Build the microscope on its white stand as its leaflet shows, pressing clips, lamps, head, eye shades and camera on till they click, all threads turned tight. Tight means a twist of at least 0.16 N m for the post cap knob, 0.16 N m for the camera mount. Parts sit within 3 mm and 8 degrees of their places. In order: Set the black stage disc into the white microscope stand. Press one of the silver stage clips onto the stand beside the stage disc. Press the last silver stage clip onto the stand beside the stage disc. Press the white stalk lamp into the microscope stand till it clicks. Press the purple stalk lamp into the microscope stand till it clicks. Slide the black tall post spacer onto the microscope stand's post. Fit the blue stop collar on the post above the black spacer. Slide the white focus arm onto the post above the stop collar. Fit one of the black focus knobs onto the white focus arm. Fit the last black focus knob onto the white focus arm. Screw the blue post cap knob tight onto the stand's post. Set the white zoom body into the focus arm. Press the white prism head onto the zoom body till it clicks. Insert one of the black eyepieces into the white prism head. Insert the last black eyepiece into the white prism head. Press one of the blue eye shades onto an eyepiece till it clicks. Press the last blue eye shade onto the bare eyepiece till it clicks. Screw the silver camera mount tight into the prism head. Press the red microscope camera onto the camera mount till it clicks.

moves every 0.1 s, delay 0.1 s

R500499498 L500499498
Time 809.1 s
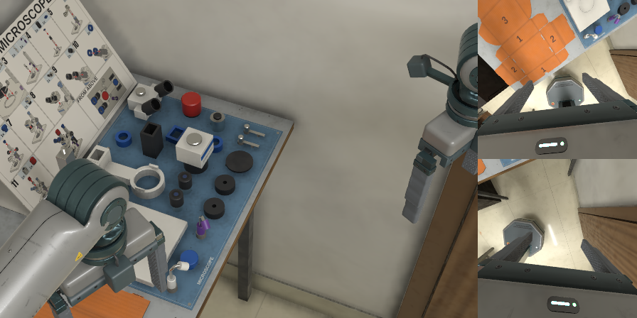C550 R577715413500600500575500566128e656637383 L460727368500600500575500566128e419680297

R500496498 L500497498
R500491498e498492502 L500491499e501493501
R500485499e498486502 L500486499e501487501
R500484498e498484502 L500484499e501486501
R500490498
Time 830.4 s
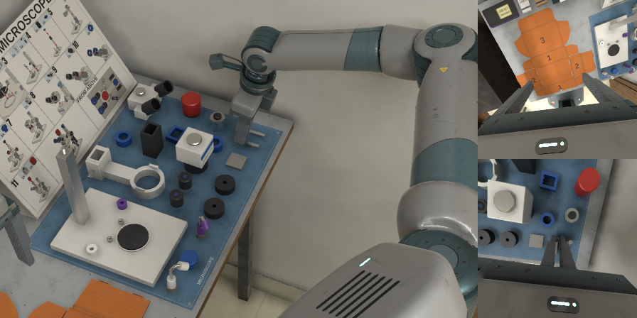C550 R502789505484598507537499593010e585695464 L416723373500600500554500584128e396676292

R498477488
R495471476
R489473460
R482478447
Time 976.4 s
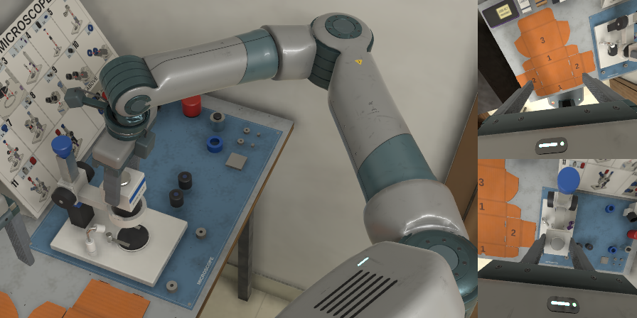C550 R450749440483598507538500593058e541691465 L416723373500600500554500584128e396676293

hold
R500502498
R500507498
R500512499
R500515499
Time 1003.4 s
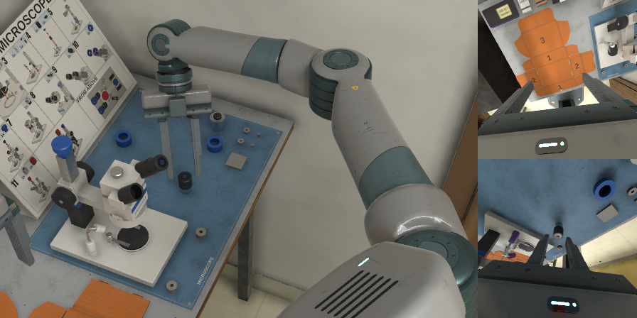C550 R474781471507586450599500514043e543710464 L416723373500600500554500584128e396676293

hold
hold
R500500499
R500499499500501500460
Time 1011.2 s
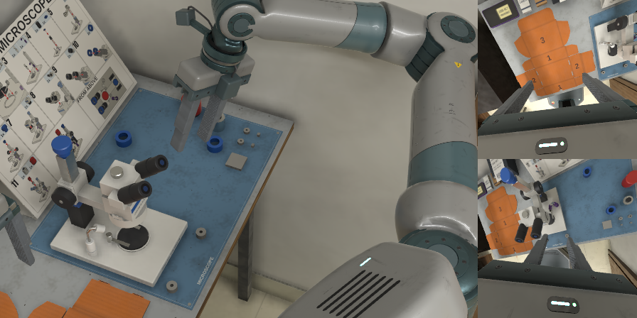C550 R482735457474595486570529565050e583691465 L415723373500600500554500584128e396676293

R524543555498502485500
R519546554499502485500
R514548552499501485500
R509550551499501485500
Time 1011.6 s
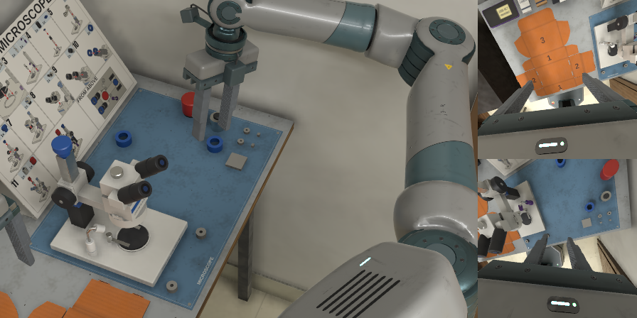C550 R489750476490598483575519563050e578695466 L416723373500600500554500584128e396676293

R505551550499501485500
R502552549499501486500
R499552545499501486500
R496551541500501487500e435517498
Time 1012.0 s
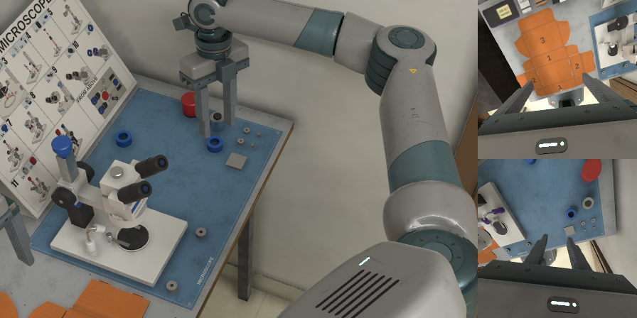C550 R490768492505598480578509562050e563700467 L416723373500600500554500584128e396676293

R494544532500501489500
R495533522501501492500
R496521511
hold
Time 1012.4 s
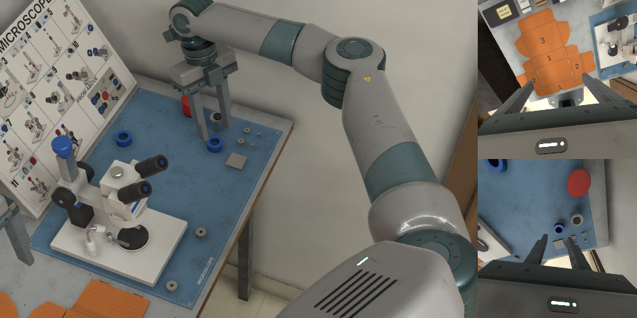C550 R489780501515596478579501561050e547705465 L415723373500600500554500584128e396676293

R499503500
hold
hold
R500499499
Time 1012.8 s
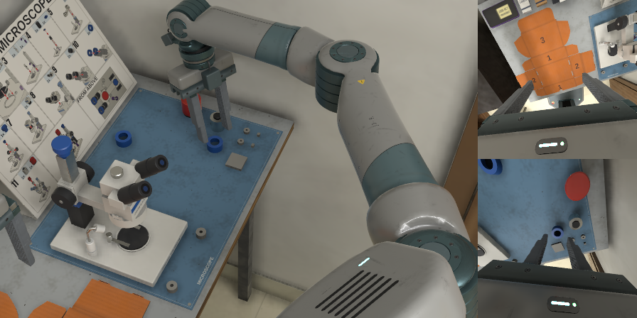C550 R488782502516597479579500561050e546705465 L416723373500600500554500584128e396676293

hold
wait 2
R500502498
R499508498
R499516498
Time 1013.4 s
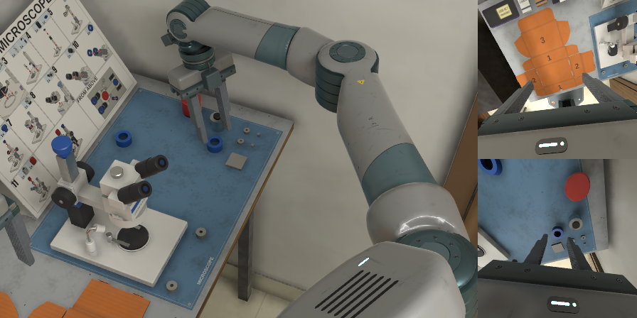C550 R488783502516597479579500561050e546706465 L416723373500600500554500584128e396676293

R499521499
R500521499
R500516499
R501509498
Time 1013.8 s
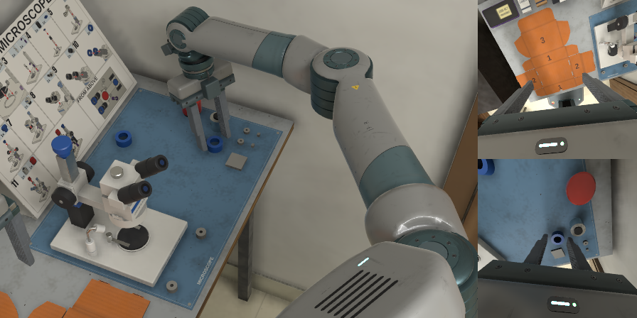C550 R488790502516597479579500561050e544709464 L416723373500600500554500584128e396676293

R501503498
hold
R501498499500500500460
R500498499500500500460
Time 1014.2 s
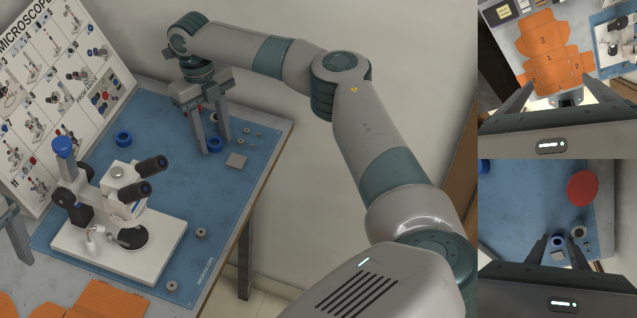C550 R488791502516597479579500561039e544710464 L416723373500600500554500584128e396676293

R500498499500500500461
hold
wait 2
R500492498
R500484497
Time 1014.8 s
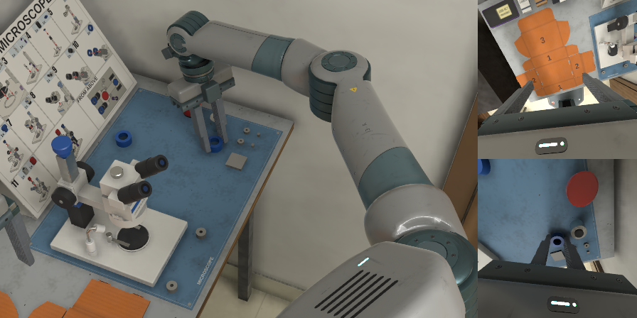C550 R488791502516597479579500561034e544709464 L416723373500600500554500584128e396676293

R499469491502499503500
R498456483504497507500
R496446473506496511500e548474507
R495441465507495514500e553474505
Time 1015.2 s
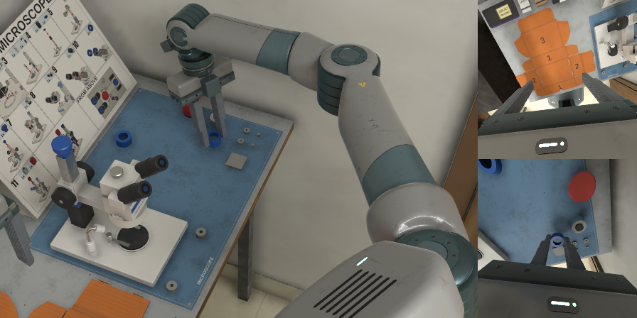C550 R487781499512598483578501562034e554704466 L415723373500600500554500584128e396676293

R495440458508494516500
R494441454508494517500
R493443451508494517500
R493445449508494516500
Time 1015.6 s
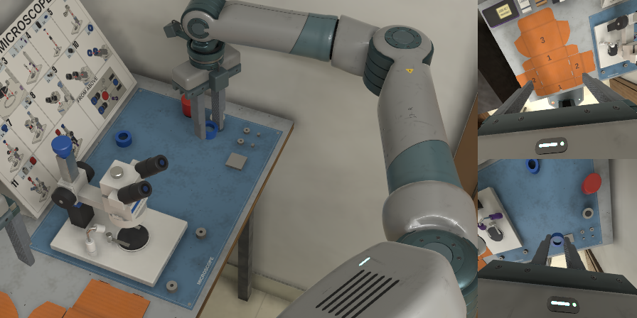C550 R485762487495600493573508568034e573697466 L416723373500600500554500584128e396676292

R492446447508494516500
R492447446508494516500
R491449443508494517500
R491452442509493517500
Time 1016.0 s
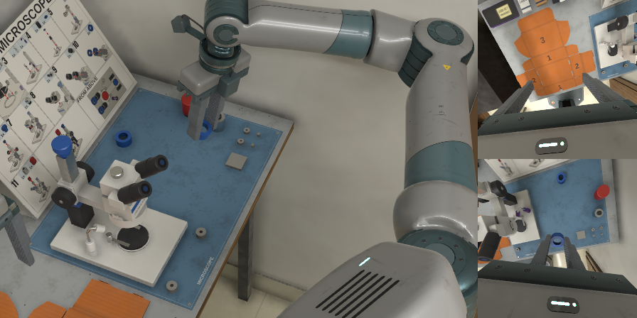C550 R483745470477597503567514573034e584693465 L416723373500600500554500584128e396676293

R489455439509493517500
R487459438508493516500
R482468440508494515500e495492501
R478479446507495513500
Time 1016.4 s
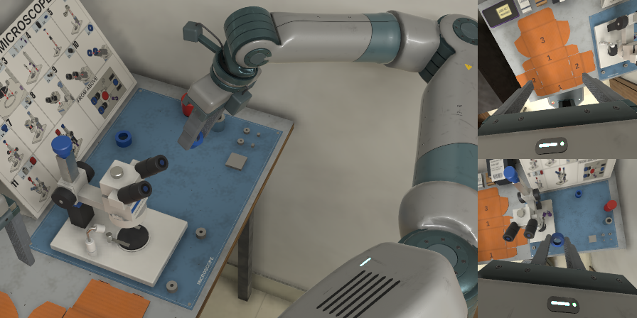C550 R480730451459591511558517580034e587690464 L416723373500600500554500584128e396676293

R478492462504496509500
R481502480
R488505493
R495504499500500501500
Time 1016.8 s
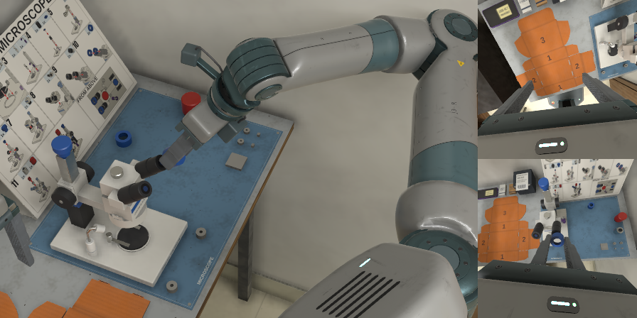C550 R473728439450586513553519583034e582690465 L415723373500600500554500584128e396676293

R499501499
hold
hold
hold
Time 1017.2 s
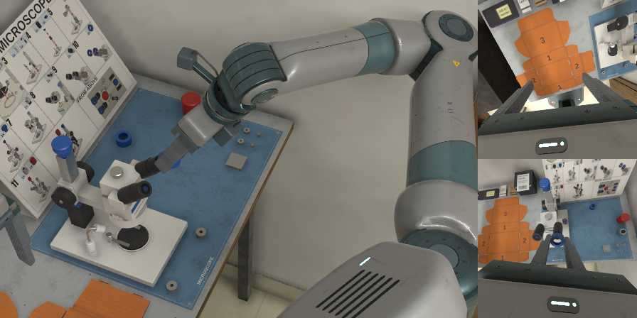C550 R472729440449585513553519583034e582690465 L416723373500600500554500584128e396676293

hold
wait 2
R498501500
R496504501
R494506502
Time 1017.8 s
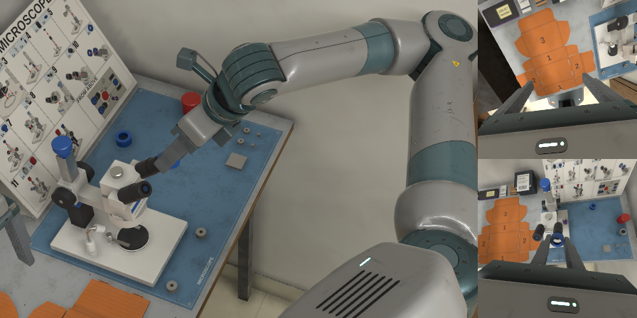C550 R472730440450585513553519583034e581691465 L416723373500600500554500584128e396676293

R493507502
R493506501
R494505501
R496503500
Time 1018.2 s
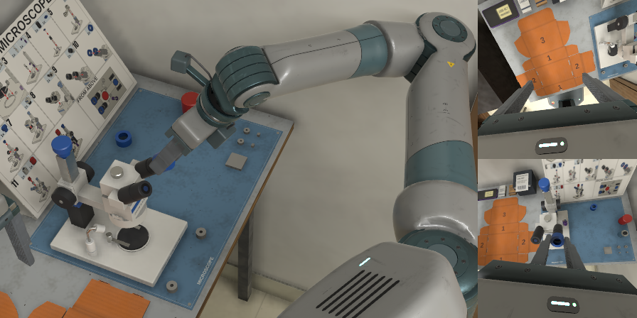C550 R469732441449585513553519583034e579692465 L416723373500600500554500584128e396676293

hold
hold
hold
R500499499500500500510
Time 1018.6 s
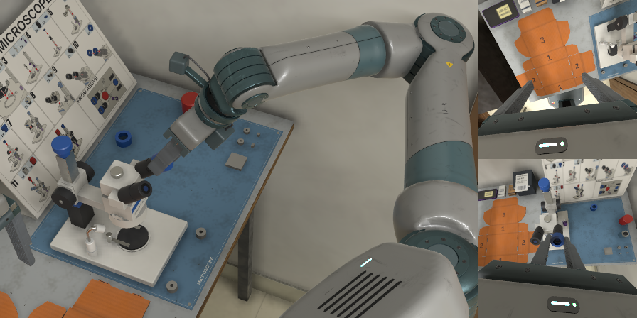C550 R469732441449585513553519583034e579692465 L416723373500600500554500584128e396676293

R501498498
R505497496
R510495493
R514494492
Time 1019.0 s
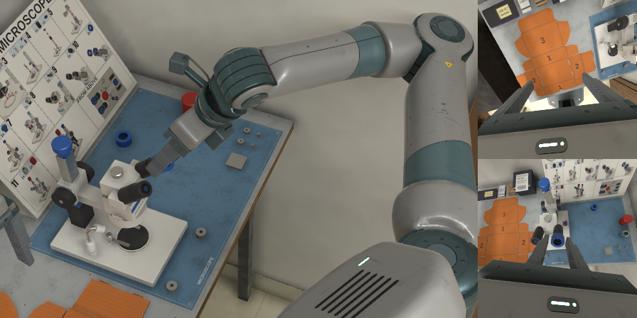C550 R470732440449585513553519583044e580692465 L415723373500600500554500584128e396676293

R514494491
hold
R505497495
hold
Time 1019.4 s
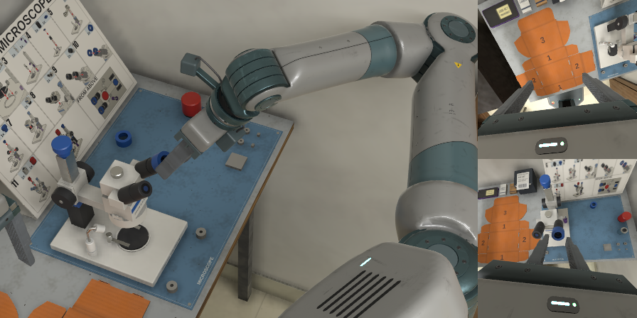C550 R473731439449585513553519583044e583691465 L416723373500600500554500584128e396676293

R501499498500500500474
hold
hold
R500499499
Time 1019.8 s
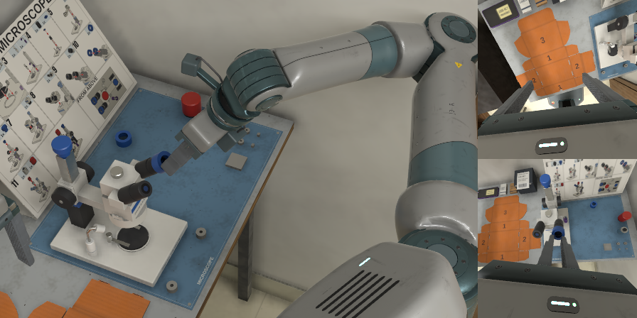C550 R474731438449585513553519583018e583691465 L416723373500600500554500584128e396676293

hold
R498501500
R496504500
R494508501
R492511501
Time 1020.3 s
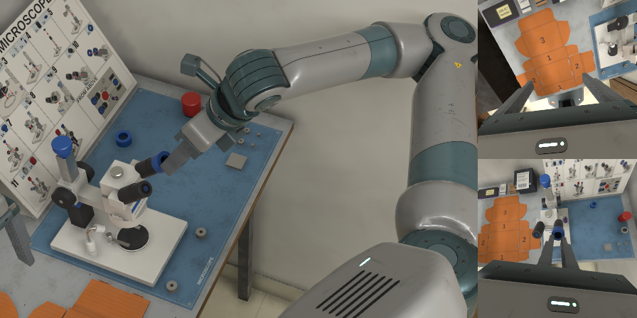C550 R473732439449585513553519583018e582691465 L416723373500600500554500584128e396676293

R491512502
R490514502
R490514502
hold
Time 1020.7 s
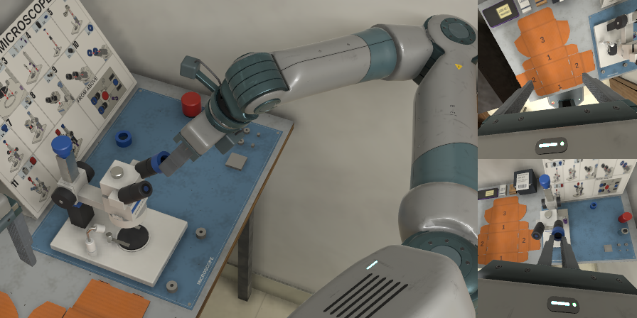C550 R472732439448584514553519583018e582692465 L417722372500600500554500584128e396676293

R491514502
hold
hold
R495508500500500499500
R500501499
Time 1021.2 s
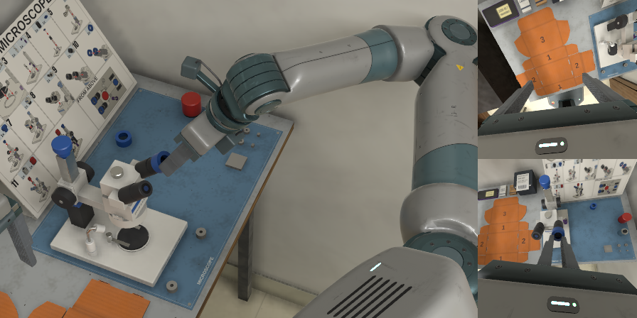C550 R472732439448584514553519583018e582692465 L416723372500600500554500584128e396676293

R508492497500500500500
R516482497499501500500
R521476504495506501500
R522475513491511501500
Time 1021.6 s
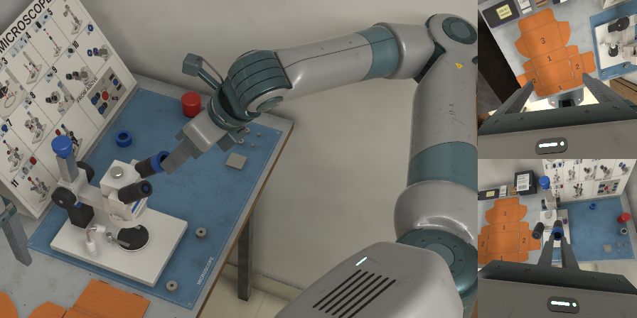C550 R475728440448584514554520582018e586691464 L415723373500600500554500584128e396676293

R514485524487516501500
R504495530485519501532
R496503533484520501500
R492507532484520502500
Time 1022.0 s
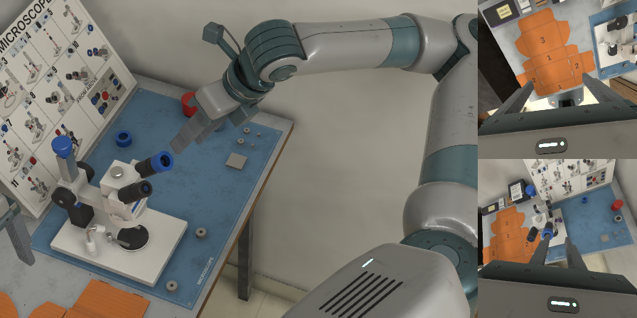C550 R478725449449586510568533565050e592690463 L416723373500600500554500584128e396676293

R491510530484520502500
R490511529485520502500
R488513528485520502500e492503503
R486515527485520502500e491503503
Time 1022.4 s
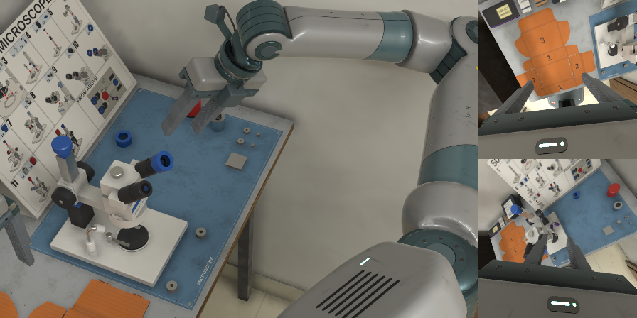C550 R475729459450586505580544541050e591692463 L416723373500600500554500584128e396676293

R485516526485520502500
R485517525485520502500
R485518524484520502500
R484518524484520502500
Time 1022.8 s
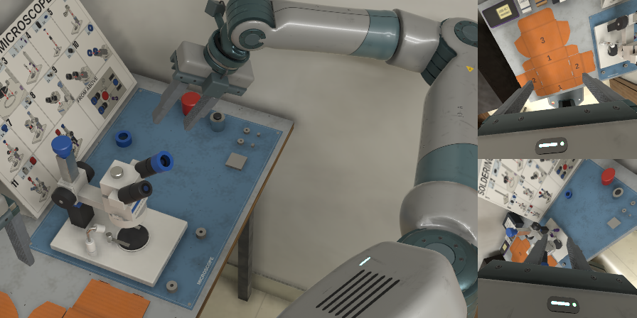C550 R470735468449586501585550513050e588693464 L415723373500600500554500584128e396676293

R484518523484520502500
R483518523485520502500
R483519522485520502500
R483520522485520502500
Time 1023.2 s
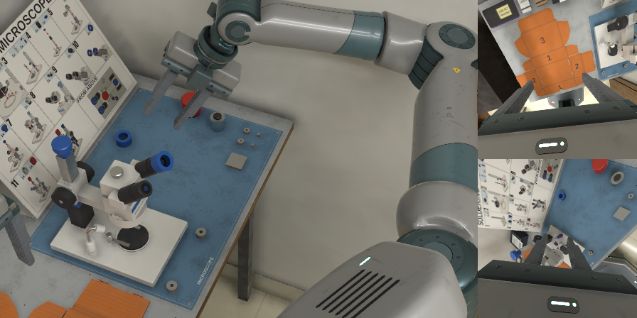C550 R464742476447585497584552484050e583696465 L416723373500600500554500584128e396676293

R483520521485520502500
R483520521485520501500
R482520520485519501500
R482521520484520502500
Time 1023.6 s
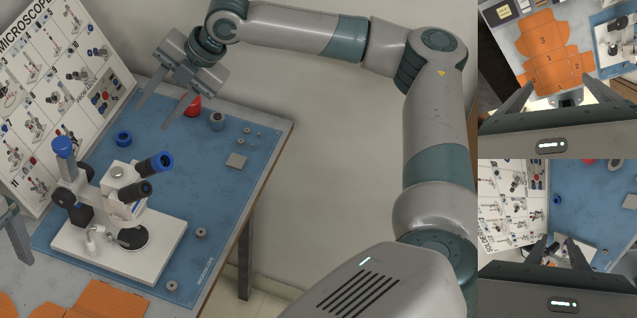C550 R458749483445583494577547456050e577699465 L416723373500600500554500584128e396676293

R481521520485520502500
R482522520485520502500e478509502
R482521519485520502500
R482522519485520502500
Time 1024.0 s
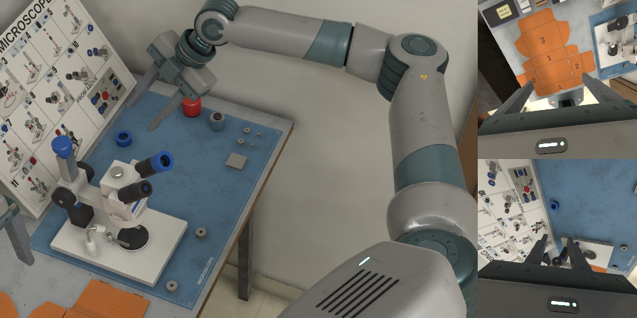C550 R452756490442581491563538433050e571702466 L416723373500600500554500584128e396676293

R482522519485520502500
R482523519485520502500
R482523518484520502500
R482523518484520502500
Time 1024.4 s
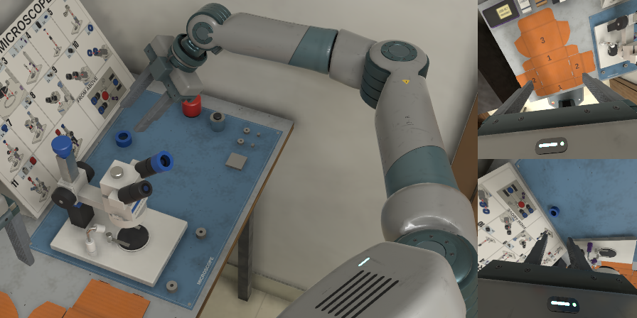C550 R445764497439578490545525414050e564707466 L416723373500600500554500584128e396676293

R483524517484520502500
R483524516485520502500
R485524515486519501500
R486524512487517501500
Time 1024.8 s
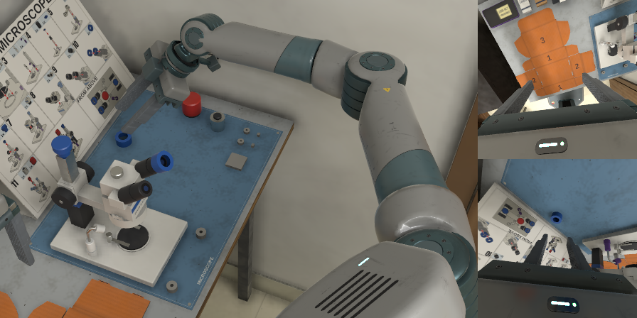C550 R440773502435575490524508403050e556712465 L416723373500600500554500584128e396676293

R489522509491512501500
R493519506
R496512503499503500500
R499505501
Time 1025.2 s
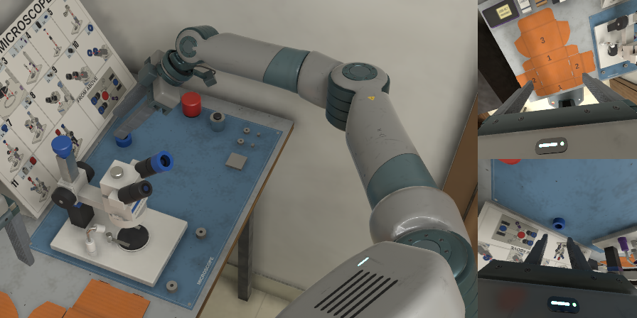C550 R436780506434574491514500401050e551716464 L415723373500600500554500584128e396676293

hold
hold
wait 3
R500502498
R501507498
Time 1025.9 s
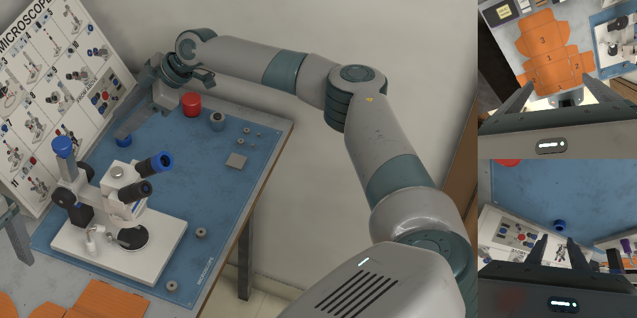C550 R436780506434574491514500401050e551717464 L416723373500600500554500584128e396676293

R501516498
R501521498
R500521498
R500516498
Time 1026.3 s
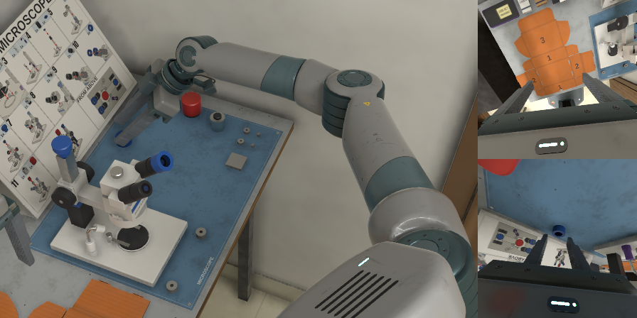C550 R436787505434574491514500401050e550720463 L416723373500600500554500584128e396676293

R500509499
hold
hold
R501499498500500500460
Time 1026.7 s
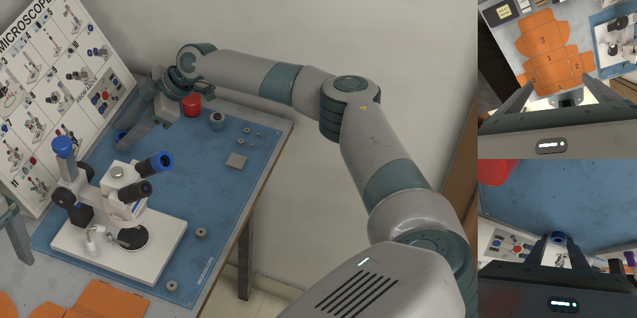C550 R436789506434574491514500401050e549721462 L416723373500600500554500584128e396676293

R501499498500500500460
R501499498500500500460
R501498498500500500490
R500498498500500500490
R500498498500500500490
hold
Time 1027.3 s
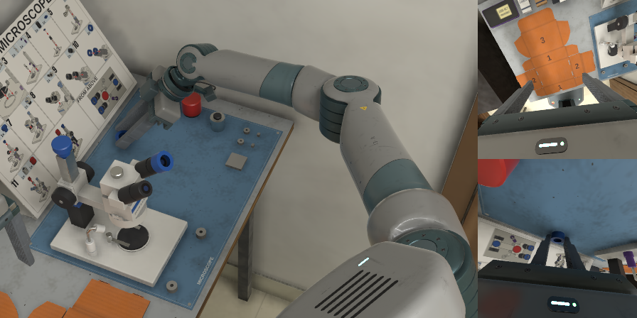C550 R436789505434574491514500401034e549721462 L416723373500600500554500584128e396676293

hold
hold
R501498499
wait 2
R500492499
R499485498e498492501
R499471493502497501500e504486504
R500460487504492502500e509481505
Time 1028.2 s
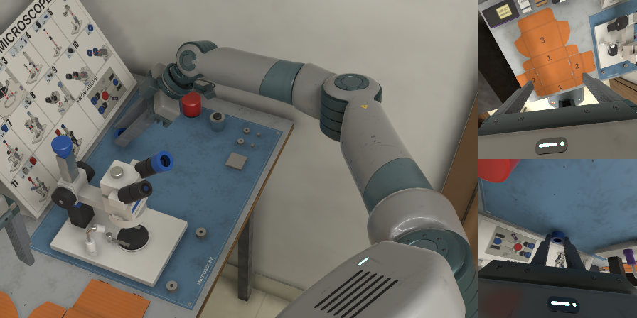C550 R436786505434574491514501401034e550719463 L416723373500600500554500584128e396676293

R502453479507487503500
R503451473509482504500
R504452467511480504500
R504453463511479505500
